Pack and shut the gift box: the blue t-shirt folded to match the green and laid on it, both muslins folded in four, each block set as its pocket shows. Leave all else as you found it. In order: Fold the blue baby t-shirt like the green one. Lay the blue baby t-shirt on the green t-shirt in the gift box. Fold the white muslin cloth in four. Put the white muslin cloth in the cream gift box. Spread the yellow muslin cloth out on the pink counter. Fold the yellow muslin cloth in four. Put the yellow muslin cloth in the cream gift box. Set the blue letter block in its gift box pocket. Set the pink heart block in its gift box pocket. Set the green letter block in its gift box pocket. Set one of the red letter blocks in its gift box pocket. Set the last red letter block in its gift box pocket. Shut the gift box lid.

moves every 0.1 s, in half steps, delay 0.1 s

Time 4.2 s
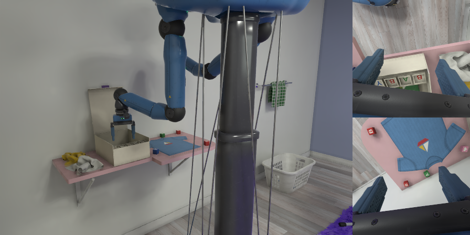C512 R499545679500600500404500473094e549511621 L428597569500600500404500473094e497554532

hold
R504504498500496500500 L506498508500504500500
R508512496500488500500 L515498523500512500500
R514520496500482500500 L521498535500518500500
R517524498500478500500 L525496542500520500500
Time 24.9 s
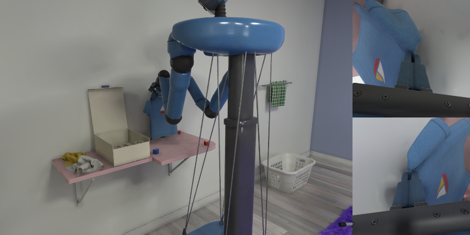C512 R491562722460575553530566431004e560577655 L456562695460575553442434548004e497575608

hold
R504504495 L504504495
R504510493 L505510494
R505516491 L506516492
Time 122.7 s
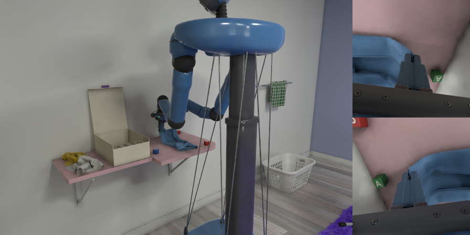C512 R496618704489598514559518421003e570583649 L471618685489598514440482578004e502582599

R524478468511500506500 L523478469509500508500
R525478466509502508500 L525478466509500508500
R526482465511500509500 L528480463509500508500
R529482464511500509500 L529482464511500509500
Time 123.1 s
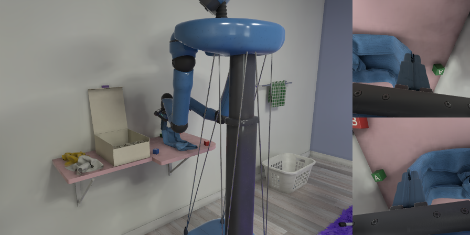C512 R501613697484596521558527423003e578586643 L476613678484596521442473577004e506586589

R529484462511500509500 L529486464511500509500
R528488463512500507500 L528488463511500509500
R526492465511500506500 L528492463509500508500
R526496465509500508500 L526496465509500508500
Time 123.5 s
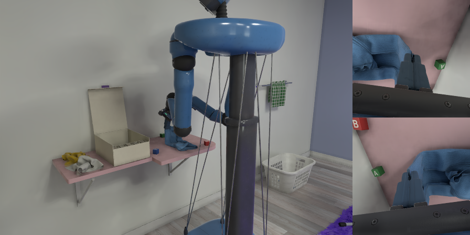C512 R507609689478593529556537426003e588588636 L482609670478593529444463574004e510588577

R526502465509500508500 L527502467509500508500
R526506465509500508500 L528506466509500508500
R526510465509500508500 L528510466509502508500
R526512465508500506500 L526512465511500506500
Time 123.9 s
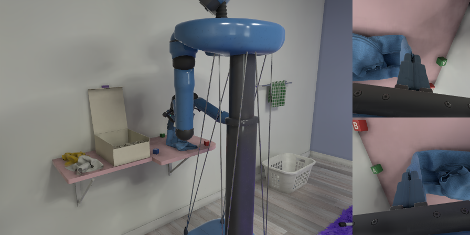C512 R512609682473589536554545428003e600589630 L487609663473589535446455571004e512589565

R526516465508500506500 L526516465509500505500
R525518466509500505500 L528518466508500506500
R524520465509500505500 L527520467508500506500
R522522467506500505500 L525522469506500505500
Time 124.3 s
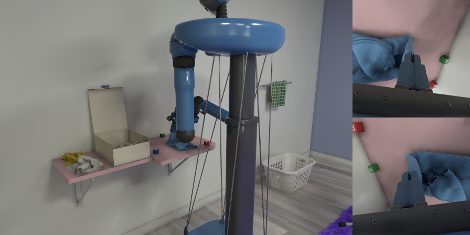C512 R518613675469586541552551431003e612588627 L493612656469586541448448568004e511588552

R524522468506500505500 L524522471505500504500
R524522471505500504500 L524522471505500504500
R521524471503498503500 L521524471
R518526471 L522526474502500501500
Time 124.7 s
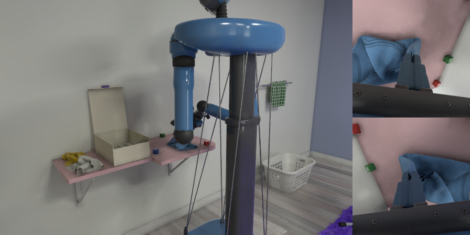C512 R522617669467583545550556434003e622586628 L497617650466583544450444566004e508586543

R518530471502500501500 L522528474503500503500
R520532472 L522532474
R519534474502500501500 L522534474
R517534476502500501500 L520534475
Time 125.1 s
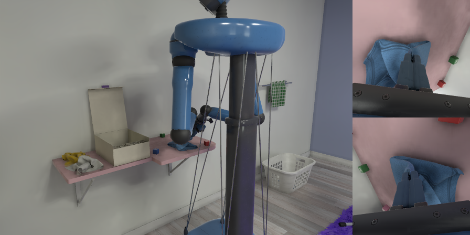C512 R526623664466582545550557434003e629584630 L501623645465582546451443565004e504584537

R517532476502500501500 L519532477502500501500
R516530477502500501500 L518530481
R512526479 L515526481
R511520483 L513522485
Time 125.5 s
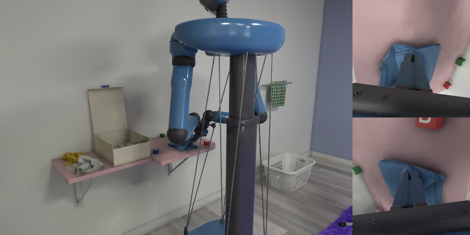C512 R529630659465581546549558435003e632582633 L504630640465581546451442565004e500583535

R507512488 L509512492
hold
R501502496 L504502495502500501500
hold
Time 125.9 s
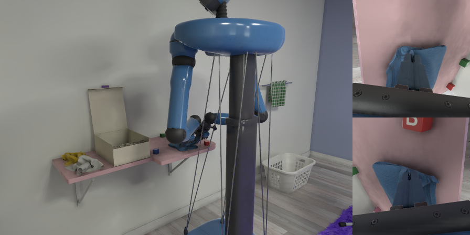C512 R530632658465581546549558435003e633582634 L505632639465581546451442565004e500582534

R501502496502500501500
L504502498
hold
hold
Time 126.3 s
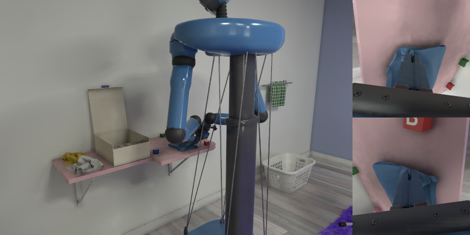C512 R530632658464581547549559435003e633582634 L505632639464581547451441564004e499582534

hold
R502502494 L505502497
R502502491 L507502495
hold
hold
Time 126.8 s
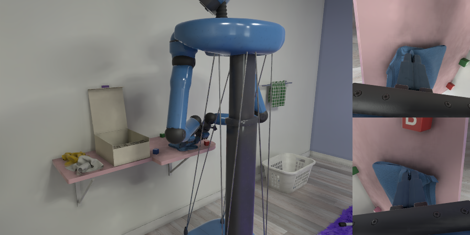C512 R530632658464581547549559435003e633582634 L506632639464581547451441564004e499582534

hold
R502504494498500499510 L505504497497500497510
R502504494495500496509 L507504495495500496508
R504504493494500495500 L507504495495500496500
R504504493494500495515 L507504495494500495514
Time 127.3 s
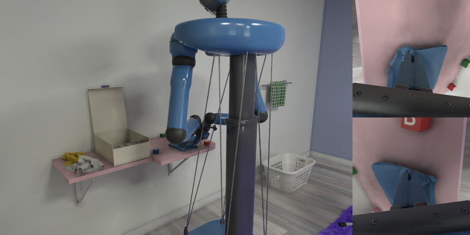C512 R530632658466583545550556434003e632582633 L506632639466583545450444566005e500583534

R504504493492500494500 L505504494492500494500
R504504493492500494512 L506506492492500494512
R505506491492500494500 L508506494491500495500
R506506489492500494500 L508504494491500495513
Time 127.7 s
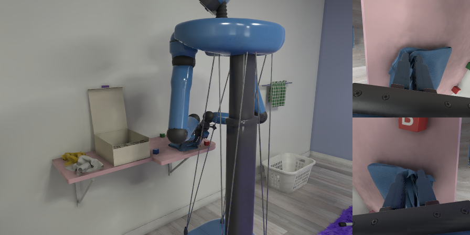C512 R531633657470587540552550431024e631583631 L506633638470587540448450569017e502583535

R507504488491500492500 L508504491491500492500
R509502486491500492500 L509502489491500492500
R509502486491500492500 L513502487491500492500
R511504483489500491500 L514504486491500492500
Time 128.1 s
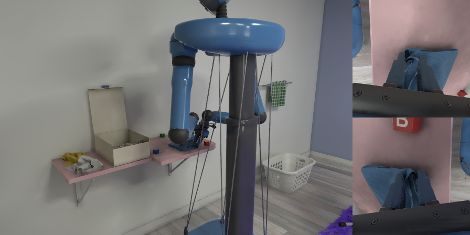C512 R532633655474591534555542428024e629583630 L508633636475591534445458572025e504584536

R511504483489500491500 L513504485488500493500
R510502485491500492500 L513502485489500494500
R507502488492500494500 L512502489492500494500
R506502489494500495503 L508502491494500495503
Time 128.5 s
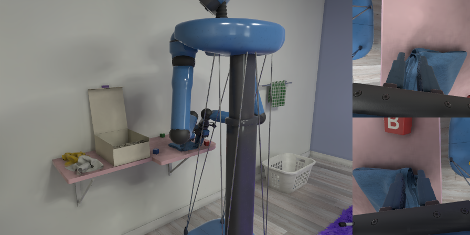C512 R534633652480594527557533425024e628584629 L510633634479594527443466575025e505584537

R505496494495502496500 L505494494495500496500
R504488495497502497504 L504484495497500497504
R504478498497500497500 L504472498497500497500
R506470499497500497500 L503466500
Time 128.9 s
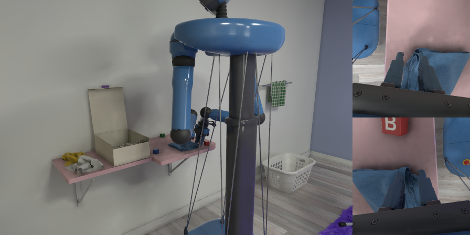C512 R535631652483596523557529424028e627584629 L510631633482596524442471576029e506585539

R506466499 L503468500497500500500
R506468502498500499500 L504476498496500499500
R509472508500502500500 L503486503497500497500
R514476514500504500500 L500494510497500497504
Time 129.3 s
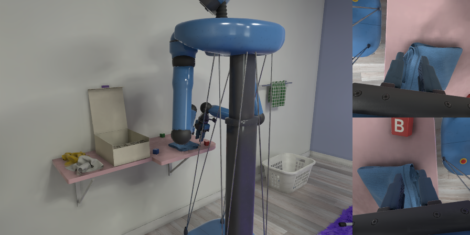C512 R536624653483596522558527423028e626585627 L510624633484596521442473577029e507585541

R518476525500508503500 L499496520497500497500
R521474535501512506500 L496496530495500496505
R523474545501514506500 L494498539495500496500
R525476549501516506500 L493498546494500498500
